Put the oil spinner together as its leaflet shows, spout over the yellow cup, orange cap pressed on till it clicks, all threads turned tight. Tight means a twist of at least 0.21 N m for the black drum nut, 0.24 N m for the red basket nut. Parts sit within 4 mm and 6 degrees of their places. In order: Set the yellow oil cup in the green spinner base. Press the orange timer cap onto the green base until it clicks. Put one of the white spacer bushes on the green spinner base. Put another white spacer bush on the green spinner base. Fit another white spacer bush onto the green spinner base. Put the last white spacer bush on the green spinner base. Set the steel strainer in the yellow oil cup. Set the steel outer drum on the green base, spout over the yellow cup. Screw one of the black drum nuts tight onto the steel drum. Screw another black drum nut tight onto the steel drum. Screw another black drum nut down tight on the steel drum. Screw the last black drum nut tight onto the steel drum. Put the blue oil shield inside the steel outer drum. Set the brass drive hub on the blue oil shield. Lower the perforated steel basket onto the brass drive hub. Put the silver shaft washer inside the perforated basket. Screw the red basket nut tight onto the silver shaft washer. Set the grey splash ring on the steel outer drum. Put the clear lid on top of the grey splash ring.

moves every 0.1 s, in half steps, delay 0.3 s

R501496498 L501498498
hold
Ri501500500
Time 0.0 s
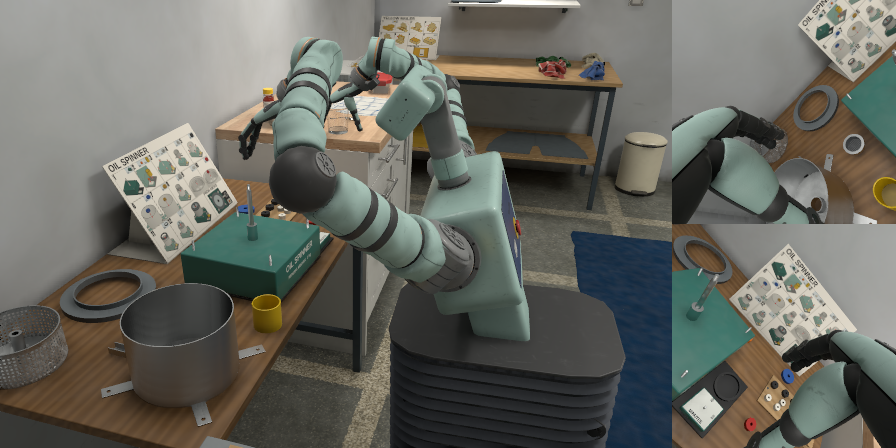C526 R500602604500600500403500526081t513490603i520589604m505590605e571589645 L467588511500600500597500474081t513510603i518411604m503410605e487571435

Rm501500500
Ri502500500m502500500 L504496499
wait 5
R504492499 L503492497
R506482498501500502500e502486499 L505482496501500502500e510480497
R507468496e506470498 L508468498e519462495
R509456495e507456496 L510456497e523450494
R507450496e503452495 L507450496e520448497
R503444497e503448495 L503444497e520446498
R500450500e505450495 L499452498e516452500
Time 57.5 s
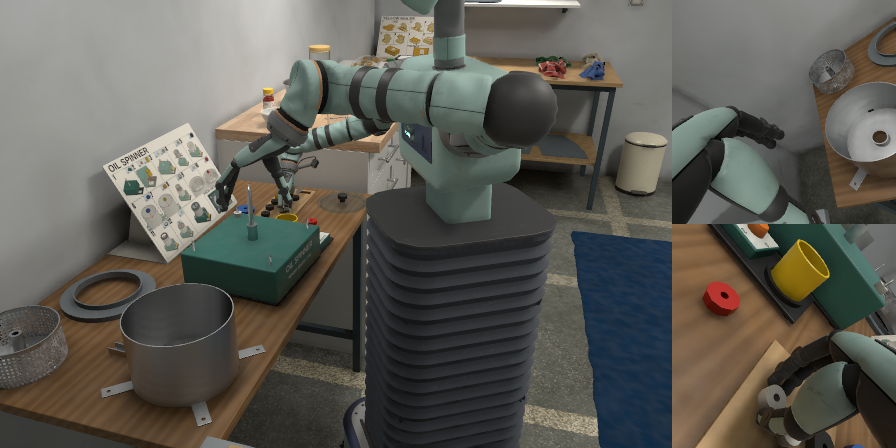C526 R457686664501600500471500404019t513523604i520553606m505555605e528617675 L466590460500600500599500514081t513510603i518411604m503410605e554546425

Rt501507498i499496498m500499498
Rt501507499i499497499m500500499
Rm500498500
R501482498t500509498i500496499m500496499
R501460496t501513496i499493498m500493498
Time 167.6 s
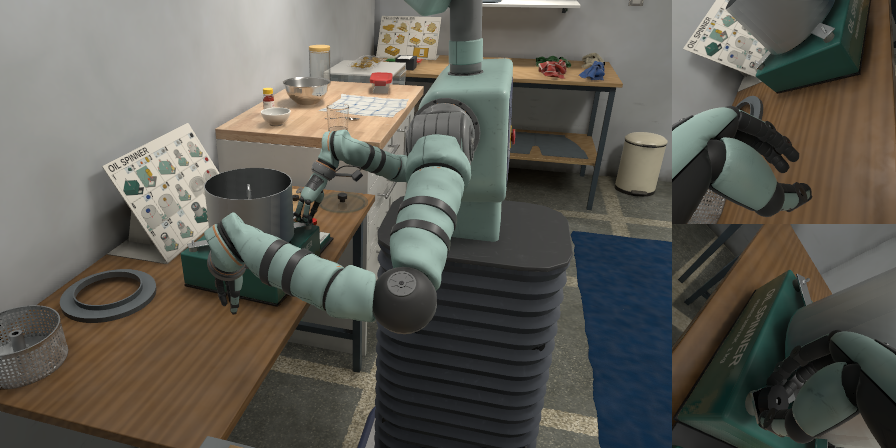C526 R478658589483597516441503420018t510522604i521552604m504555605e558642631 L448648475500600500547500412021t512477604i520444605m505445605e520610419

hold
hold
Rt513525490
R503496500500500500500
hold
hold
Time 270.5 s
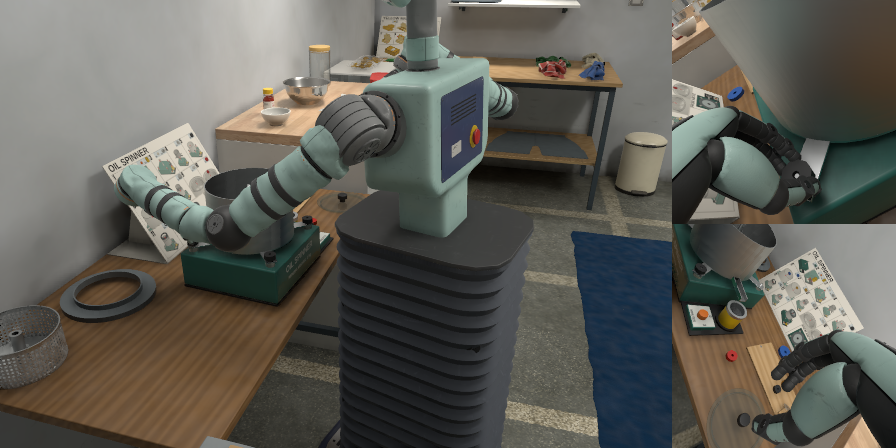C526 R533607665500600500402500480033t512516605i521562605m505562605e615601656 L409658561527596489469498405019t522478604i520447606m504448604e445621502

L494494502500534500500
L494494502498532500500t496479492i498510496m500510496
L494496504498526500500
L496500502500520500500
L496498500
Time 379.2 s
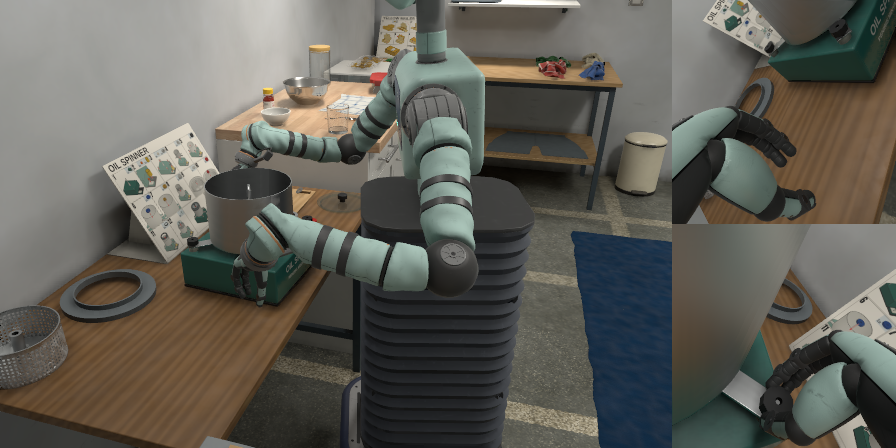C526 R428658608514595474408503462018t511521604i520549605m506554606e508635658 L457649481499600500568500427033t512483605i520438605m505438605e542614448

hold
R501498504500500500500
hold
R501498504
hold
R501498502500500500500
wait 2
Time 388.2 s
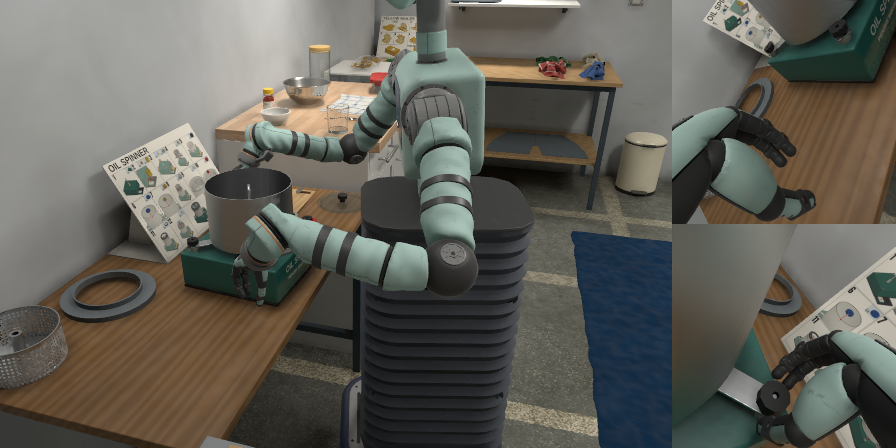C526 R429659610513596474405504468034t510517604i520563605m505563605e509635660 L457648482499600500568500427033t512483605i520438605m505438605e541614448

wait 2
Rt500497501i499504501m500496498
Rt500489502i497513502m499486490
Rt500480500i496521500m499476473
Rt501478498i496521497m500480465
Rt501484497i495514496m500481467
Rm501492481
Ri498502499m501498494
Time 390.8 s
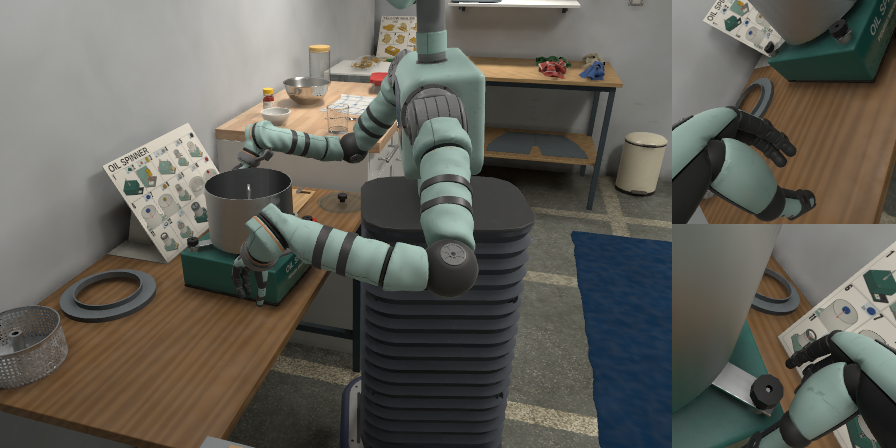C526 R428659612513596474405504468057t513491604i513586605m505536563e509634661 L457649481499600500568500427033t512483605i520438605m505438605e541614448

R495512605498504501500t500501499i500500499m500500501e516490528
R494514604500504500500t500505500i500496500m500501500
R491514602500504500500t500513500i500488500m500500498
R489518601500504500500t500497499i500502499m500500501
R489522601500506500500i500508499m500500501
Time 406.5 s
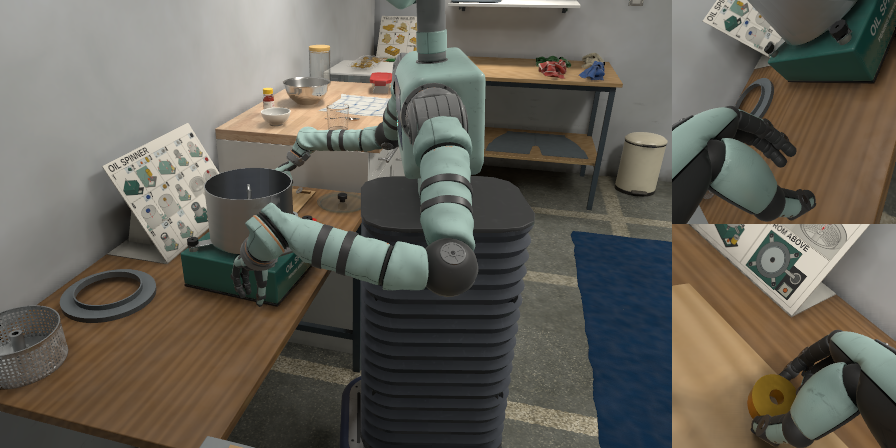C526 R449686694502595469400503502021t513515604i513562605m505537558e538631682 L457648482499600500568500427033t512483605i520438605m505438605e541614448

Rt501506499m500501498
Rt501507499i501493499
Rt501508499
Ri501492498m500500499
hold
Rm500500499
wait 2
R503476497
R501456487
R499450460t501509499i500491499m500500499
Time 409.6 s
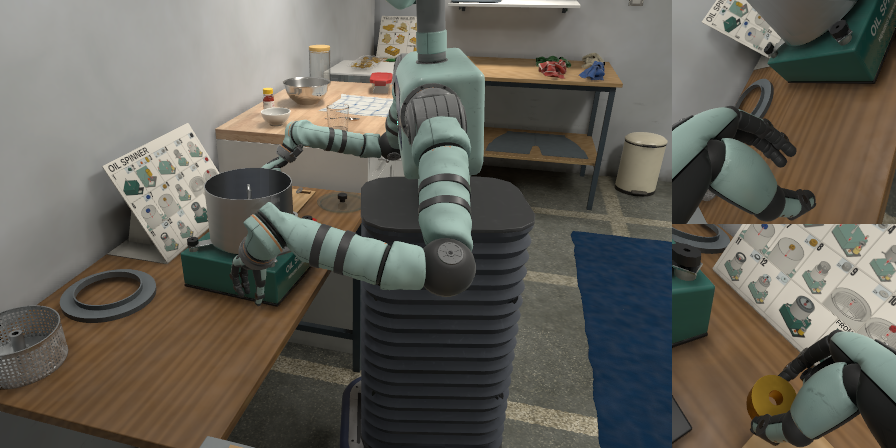C526 R447666648502595469400503503021t513515605i513561605m505538552e540637674 L456648482500600500568500426033t512483605i520438605m505438605e541614447

B497538444
B497543436
R500496500 B497547431
B497550427
B497551424
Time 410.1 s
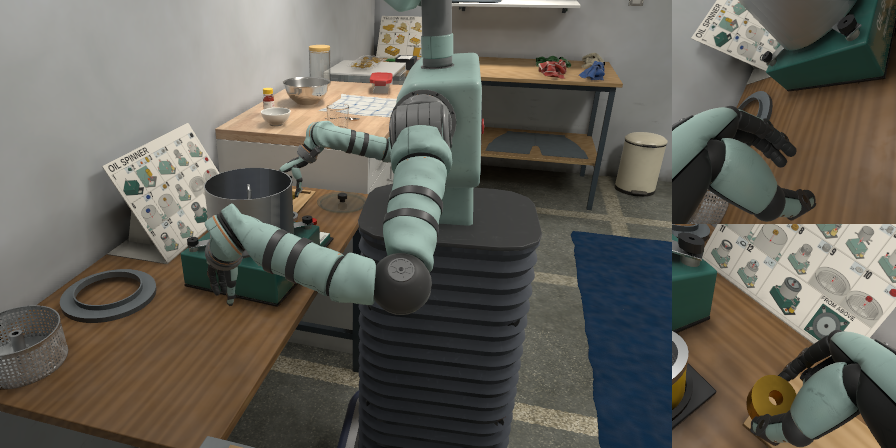C526 R462666648497595469402503521021t513515605i513561605m505538552e556637660 L442648483499600500553500415033t512483605i520438605m505438605e521614435

B497551424
B497551425
B497549428
B497546432
B497541439
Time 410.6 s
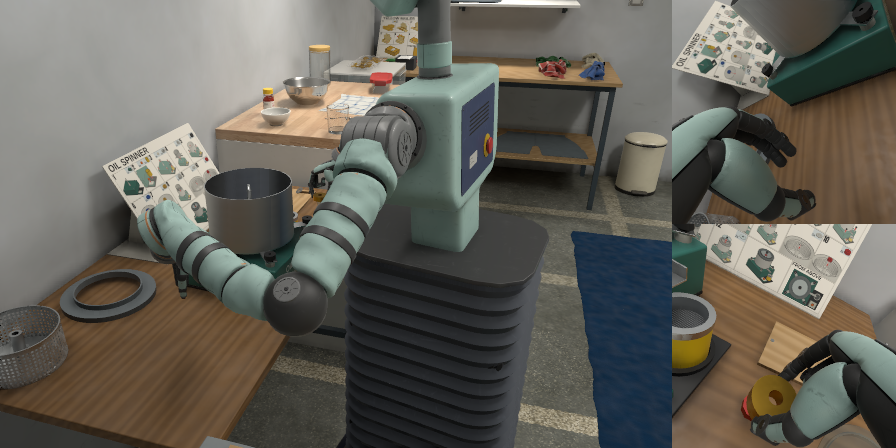C526 R486665644488595471412503548021t513515605i513561605m505538552e580637629 L420648491500600500527500404033t512483605i520438605m505438605e483614423

B497535447
B497530456
B498523466
B499515477
B499508489
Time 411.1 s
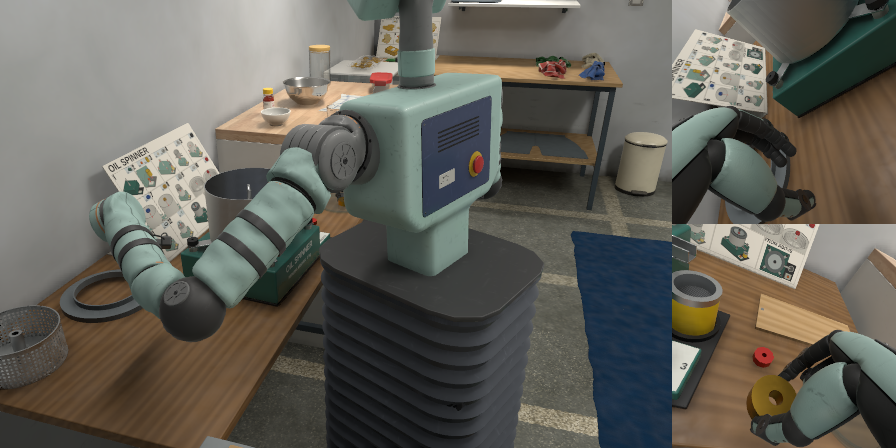C526 R503665635482595475425503566021t513515605i513561605m505538552e592637597 L404649501500600501505501400033t512483605i520438605m505438605e447614421

hold
hold
hold
hold
hold
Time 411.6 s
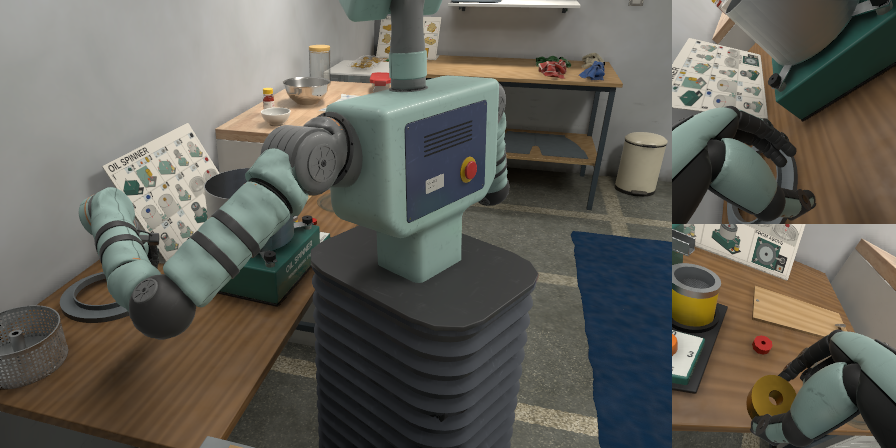C526 R508666632480595476430503571021t513515605i513561605m505538552e594637587 L400648506500600500498500400033t512483605i520438605m505438605e437614423

E503500
E521498
E550495
E583492
E608489
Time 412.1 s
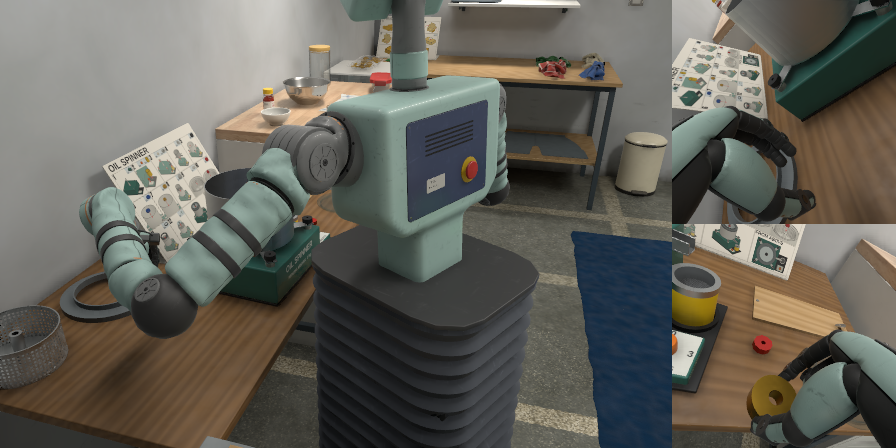C526 R508666632480595476430503571021t513515605i513561605m505538552e594637587 L400649506500600500498500400033t512483605i520438605m505438605e437614422

E619488
E611489
E586492
E552495
hold
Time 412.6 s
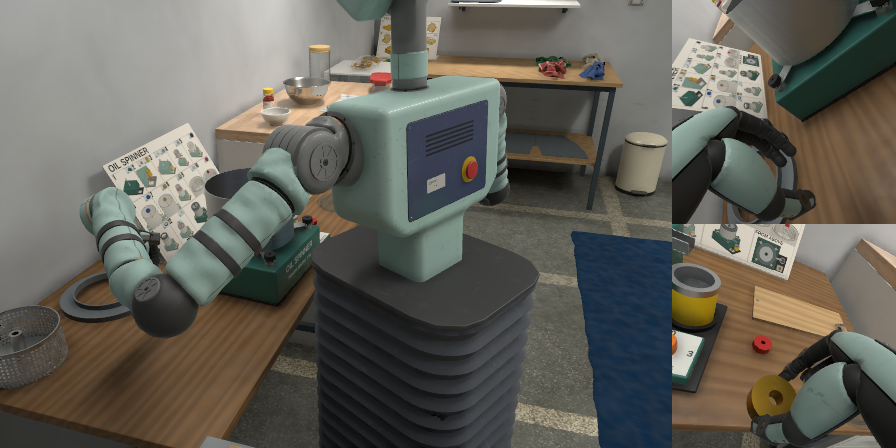C526 R508666632480595476430503571021t513515605i513561605m505538552e594637587 L400648506500600500498500400033t512483605i520438605m505438605e437614422

hold
hold
hold
hold
hold
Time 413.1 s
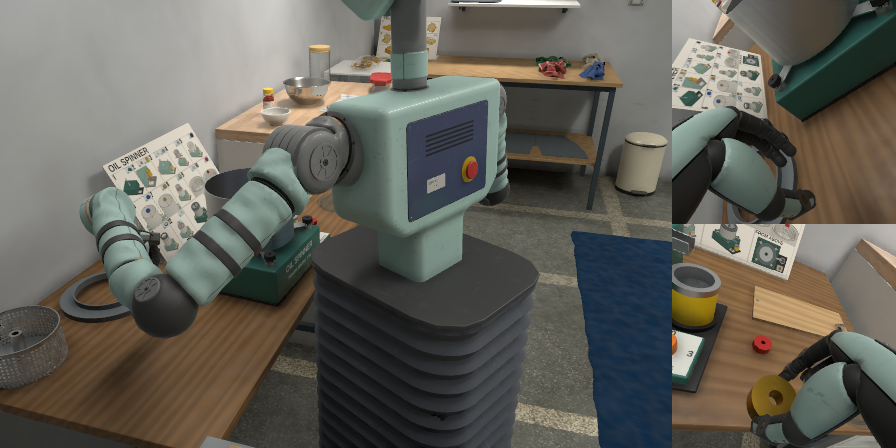C526 R508666632480595476430503571021t513515605i513561605m505538552e594637587 L400648506500600500498500400033t512483605i520438605m505438605e437614422

R502472499
R501446497
R494426492
R481410482
R463410470
R450420459e455484541
R441428449e442488538
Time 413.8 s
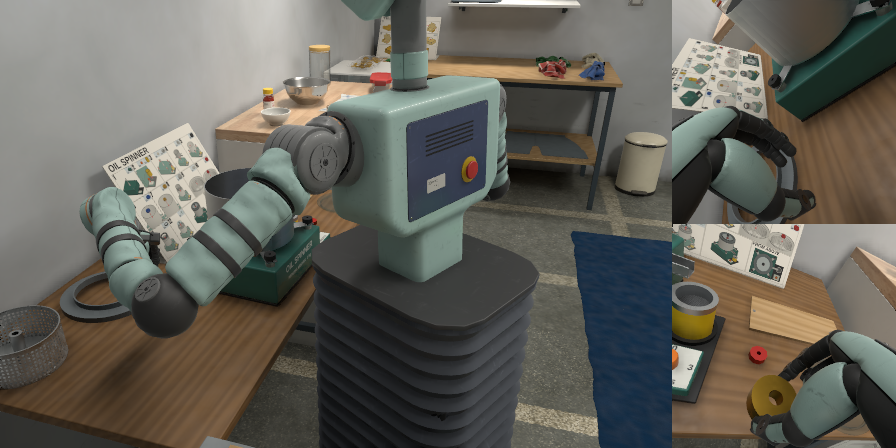C526 R508658632480595476430503571021t513515605i513561605m505538552e595634591 L400648506500600500498500400033t512483605i520438605m505438605e437614422

R435434445e433486537
R432440442e425484534
R431446441e419480530
R431450441e414480524
R430452439t503518496i501483495e409478517
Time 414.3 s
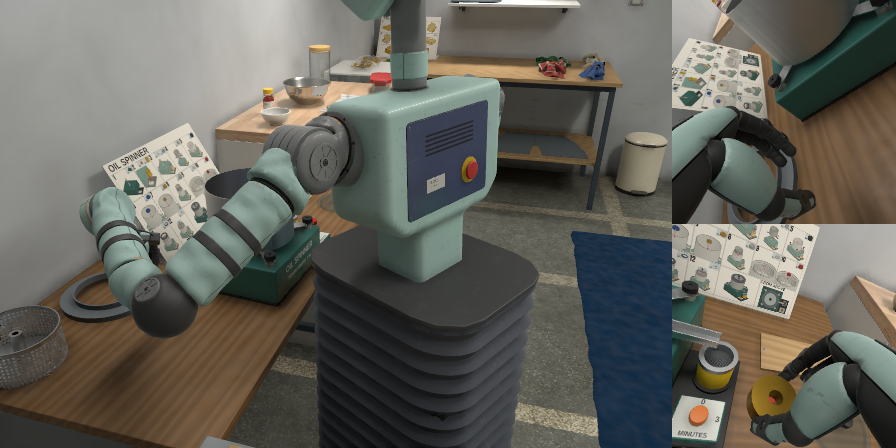C526 R493635620480595476430503572021t513515605i513561605m505538552e582629602 L400648506500600500498500400033t512483605i520438605m505438605e437614422

R431456436e406476510
R430460434e408476503
R429464432e406476495
R431468430501502502500e407474486
R431474430e411476475
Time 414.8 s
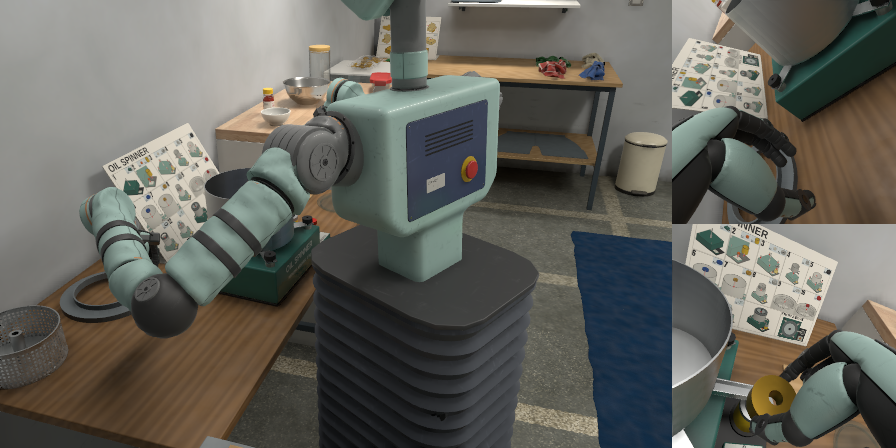C526 R473622603481595476430504571022t514515605i512561605m505538552e558623608 L400649506500600500498500400033t512483605i520438605m505438605e437614422

R431480430t500519496e416478467
R436496436
R447514447
R468528466
R489532485t499518496
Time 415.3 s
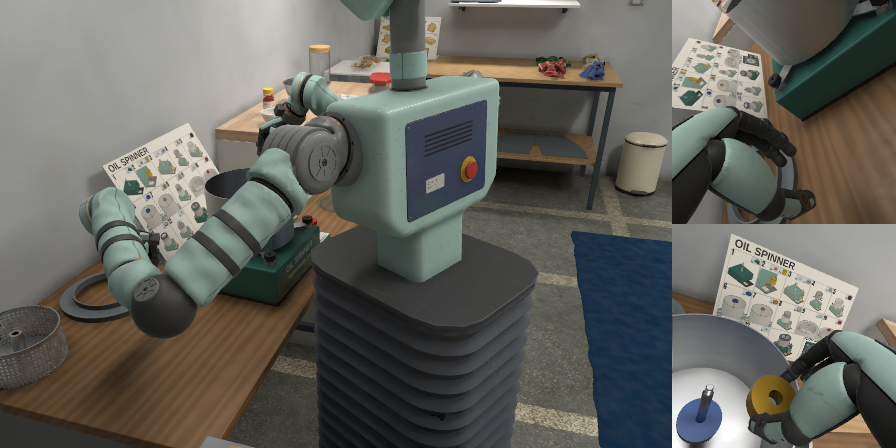C526 R452615584480595477431503572021t515515605i512561605m505538552e532616603 L400649506500600500498500400033t512483605i520438605m505438605e437614422

R501522497
hold
hold
hold
hold
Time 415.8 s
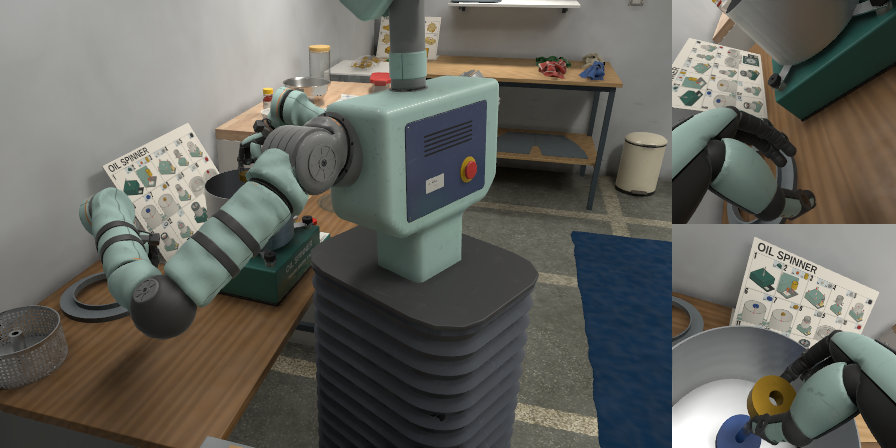C526 R443622575480595477431503572021t513515605i512561605m505538552e527618597 L400649506500600500498500400033t512483605i520438605m505438605e437614422

hold
hold
R505496502
hold
hold
R504496498
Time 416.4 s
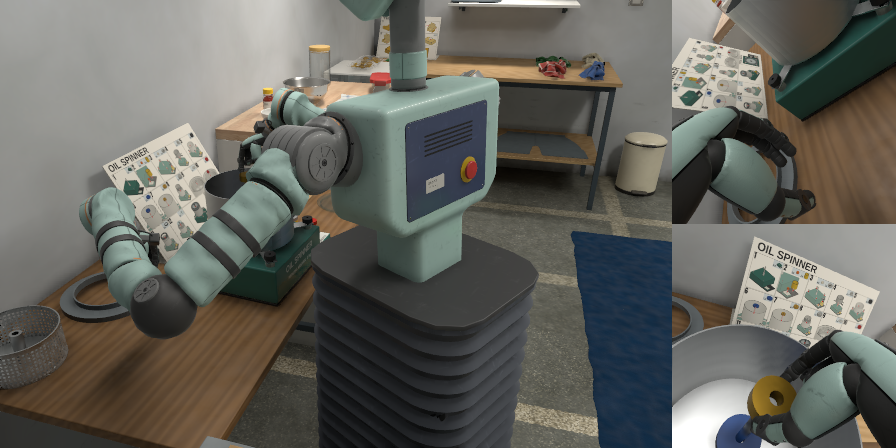C526 R443622575480595477431503572021t513515605i512561605m505538552e527618597 L400649506500600500498500400033t512483605i520438605m505438605e437614422

hold
R502500499
R499508498502500499500
R501516497503500497500
R502520499
R503520501t499518496i503482495
R504520500
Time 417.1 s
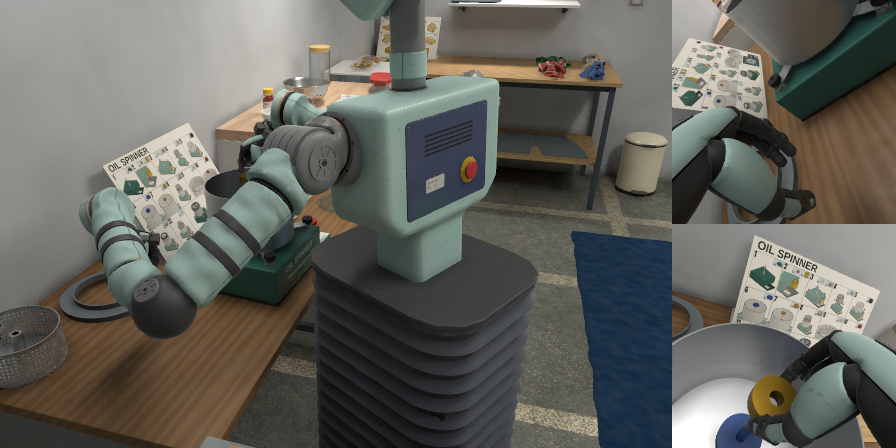C526 R443623575480595477431503572021t513515605i512561605m505538552e527618597 L400649506500600500498500400033t512483605i520438605m505438605e437614422

R504526500
R504536498
R504548498
R504558500
R504556500
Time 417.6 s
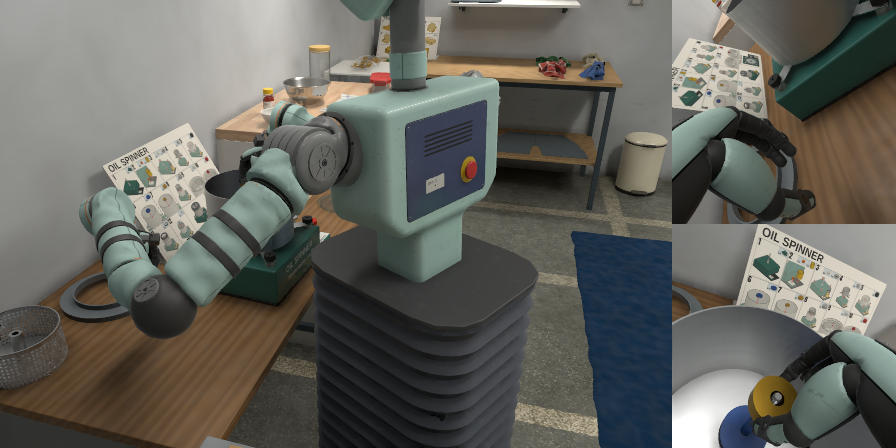C526 R443631575481596478431503572021t511515604i512561605m505538552e529621597 L400649506500600500498500400033t512483605i520438605m505438605e437614422

R504544500
R504532500
R503522501
R504512500t503518496
R504502500
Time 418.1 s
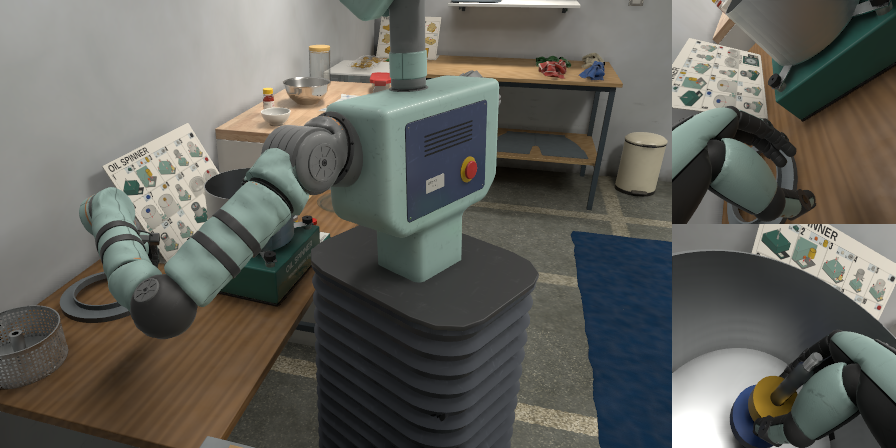C526 R443646575481596478431503572021t511515604i512561605m505538552e534626595 L400649506500600500498500400033t512483605i520438605m505438605e437614422

hold
hold
Rt500509498i501491498
Rt499500500i500499500
Rt500499500i500501500
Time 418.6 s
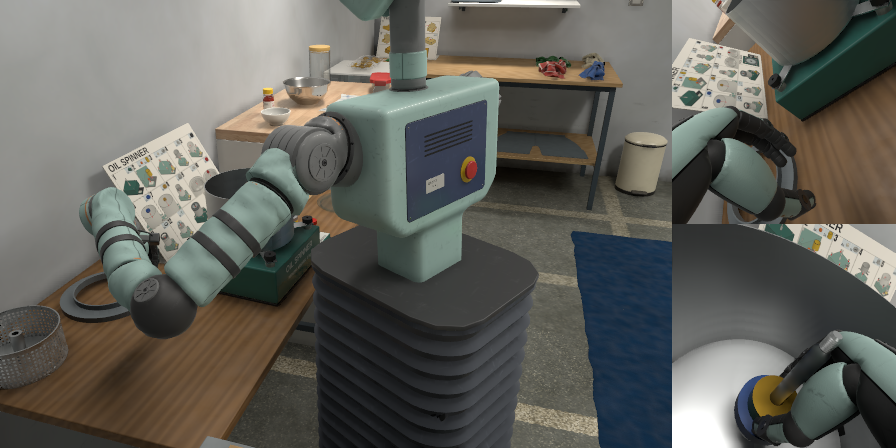C526 R443650575481596478431503572021t512515604i512561605m505538552e536627595 L400649506500600500498500400033t512483605i520438605m505438605e437614422

Rt500499500i500501500
R502498499t500498500i500502500
Rt500497500i500502500
Rt500494500i500507500m500499504
Rt501496500m500500505
Rm500500505
Rm500500505
Rm500500504
Rm500499504
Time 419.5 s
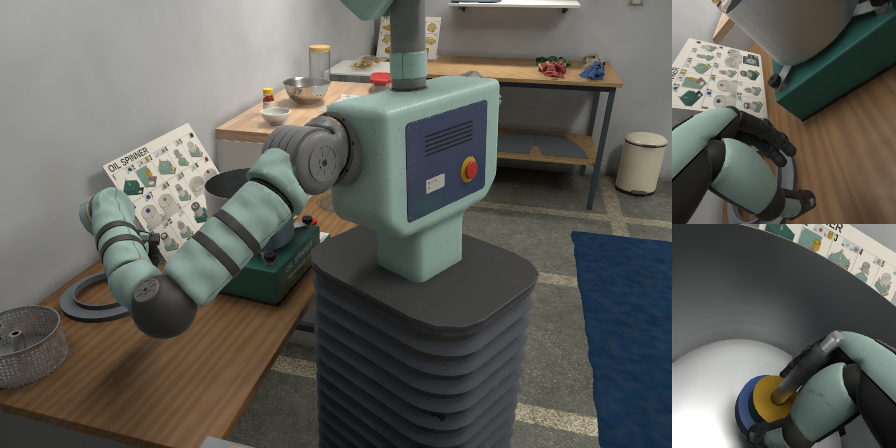C526 R443650575481596478431503572031t512509604i512569605m505537556e535627595 L400649506500600500498500400033t512483605i520438605m505438605e437614422

hold
Rm500500501
hold
R504484500 L492494497500496500500t500502500i500499500m500498500
R504464500 L475490491500490500500
R505446502e487482510 L452484486500482500500
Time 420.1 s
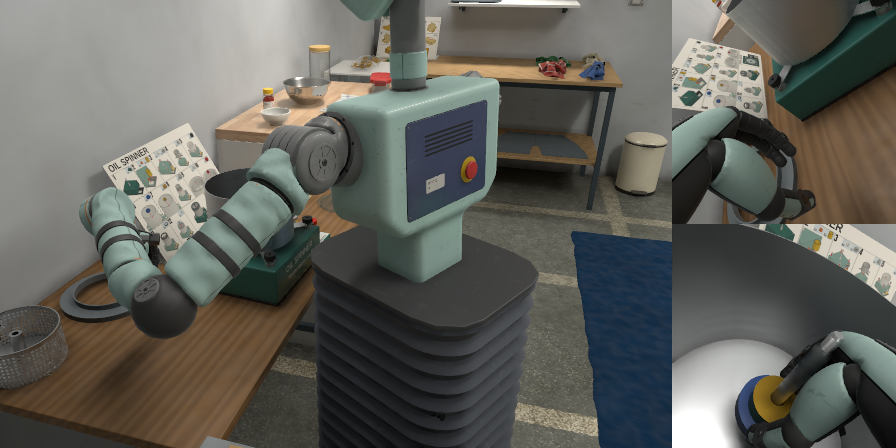C526 R443650575481596478431503572033t513508604i512570605m505536562e535627595 L400649506500600500498500400033t512483605i520438605m505438605e437614422

R508434503 L430478480500472500500
R518424512502496499500 L418476477501468502500
R533418521504492498500 L415474475499466503500
R551422532505486496500 L414474476498466501500e476486519
R570436546507480495500 L413474474498466501500e475490524
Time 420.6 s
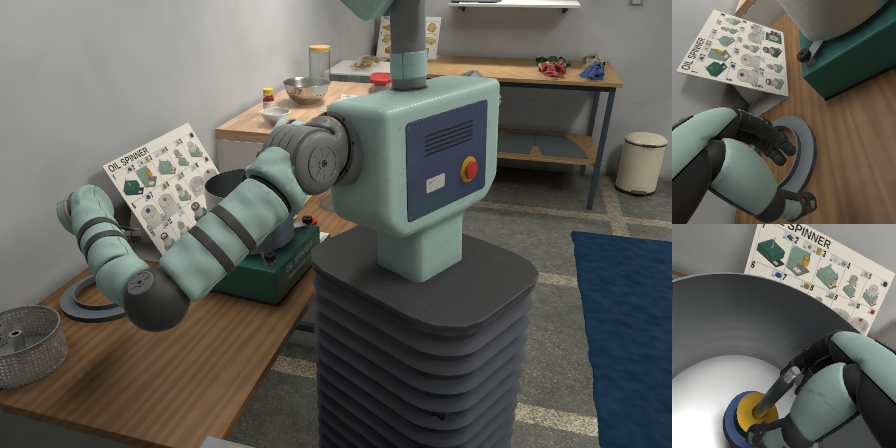C526 R445637576481596478431503572033t513508604i512570605m505537562e533624596 L387645502500600501515501401036t512485605i520437605m505436605e435611423

R582454554507476495500 L411480475499464503500e474488524
R588472558507474495500 L411488475499464503500e471490530
R591486559508476494500 L411496475499466503500
R593498558508476494500 L411506475499466503500
R591506559508474494500e600504514 L416524477499464503500
